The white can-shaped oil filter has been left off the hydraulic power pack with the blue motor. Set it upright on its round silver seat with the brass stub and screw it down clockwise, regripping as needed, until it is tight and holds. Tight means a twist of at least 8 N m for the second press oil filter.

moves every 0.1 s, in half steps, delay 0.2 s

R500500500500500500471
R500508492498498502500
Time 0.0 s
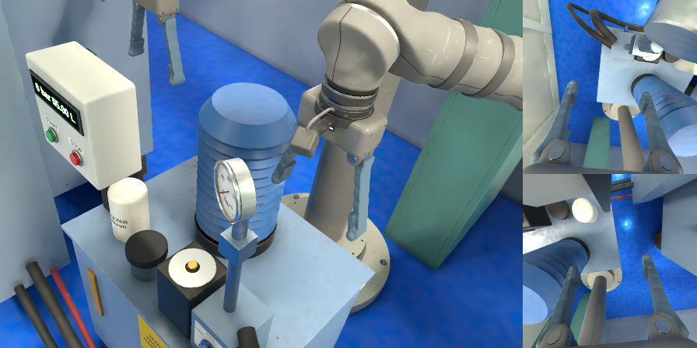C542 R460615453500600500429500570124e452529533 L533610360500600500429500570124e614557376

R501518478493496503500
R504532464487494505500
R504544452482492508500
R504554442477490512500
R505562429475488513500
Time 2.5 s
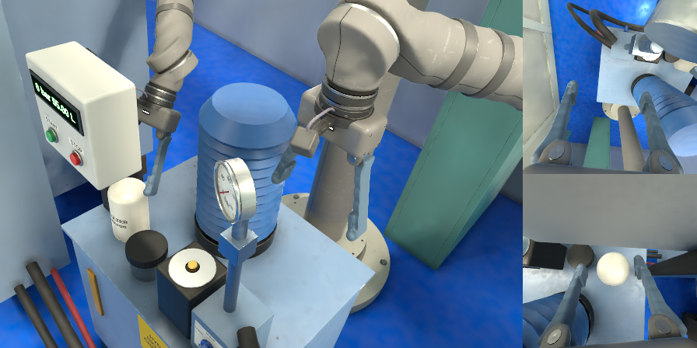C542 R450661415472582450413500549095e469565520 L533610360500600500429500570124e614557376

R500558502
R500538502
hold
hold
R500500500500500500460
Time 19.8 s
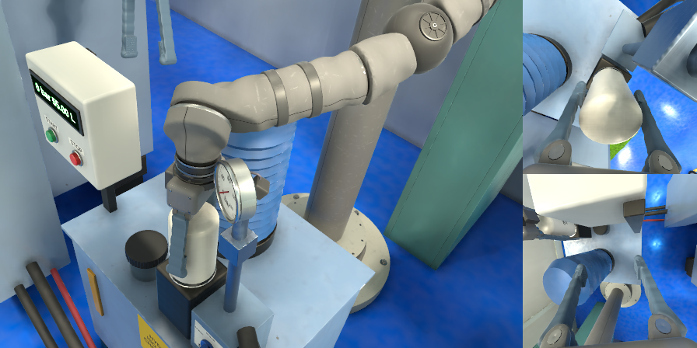C542 R459603439507594466423527558096e451528543 L489648367499600497460497409095e564563402

L500500502499638496500e499492496
L500500500497640493500e495490497
L502500500497640493496
L502500500496640491500
L502500500494640491500
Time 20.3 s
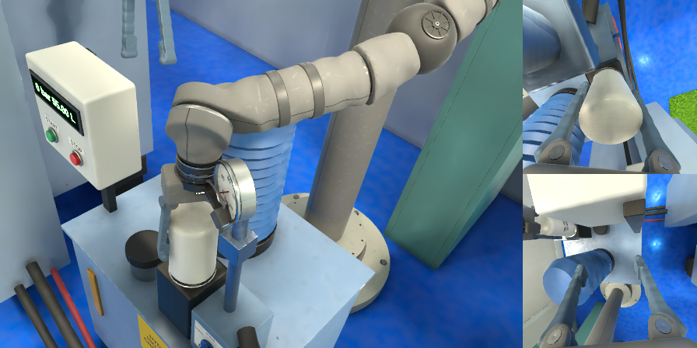C542 R459603439507594466423527558096e451528543 L489649367497600497402497480081e565562401

L502500500492640490500
L502500498492640490500
L504500499490640490500
L504500499488640491500
L502500498488634491500
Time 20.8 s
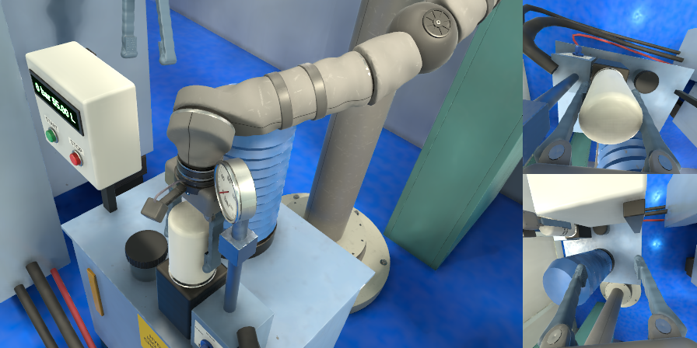C542 R459603439507594466423527558096e451528543 L489649367496600500433497574081e565562401

L503500496485594493500
L503500496487550495500
hold
hold
hold
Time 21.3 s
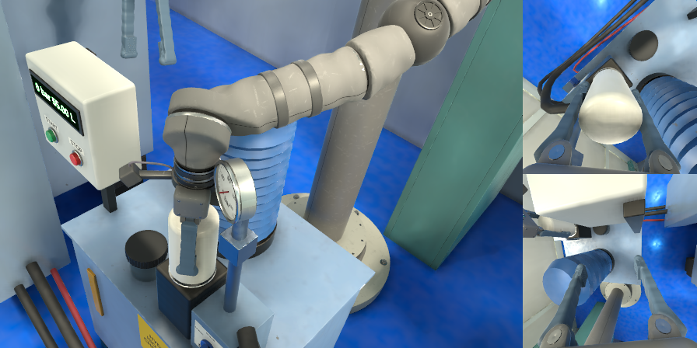C542 R459603439507594466423527558096e451528543 L489649367498600503507498600081e562560402

hold
L503500496486496499511
L503500496488486499500
L503500496488448499500e517508489
L501500496488408499500
L497502495493380503500
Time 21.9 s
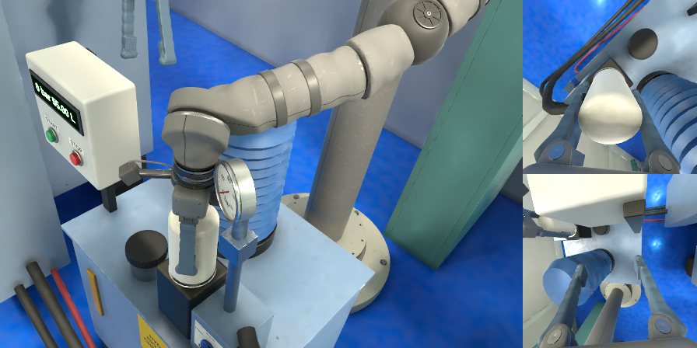C542 R459603439507594466423527558096e451528543 L489649367499600502507498600081e561560402

L498502498497368504500
L500500500499364504500
L500500500501362504500
L498500500501362504500
L500500500501364504500e500498500
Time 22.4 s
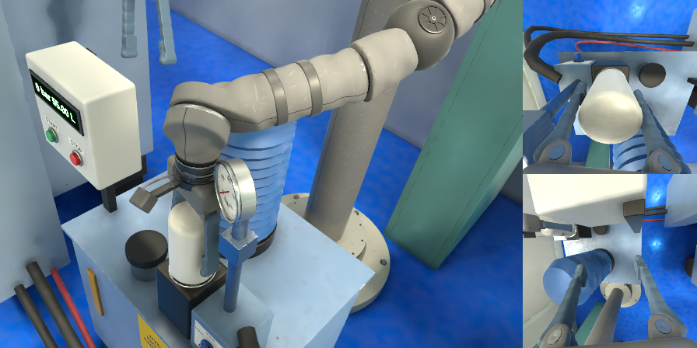C542 R459603439507594466423527558096e451528543 L489649367499600497432502573092e564561401

L500500500501364504500
L500500500501364504500
L500500500501364504500
L500500500501364504500
L500500500501364506500
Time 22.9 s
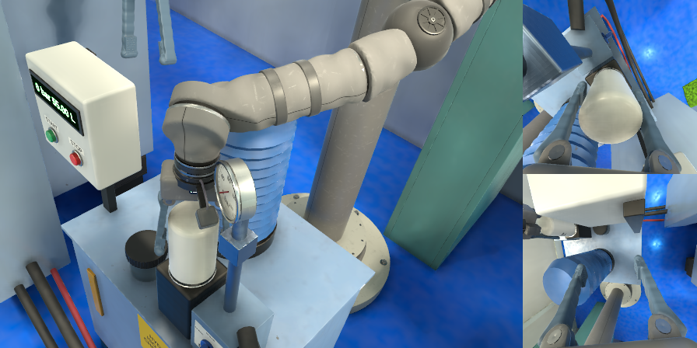C542 R459603439507594466423527558096e451528543 L489649367499600497402499481092e563561402

L500500500501370504487
L500500500501404504500
L500500500500452502500
L500500500500522500500
L500500500498582498500e501494494
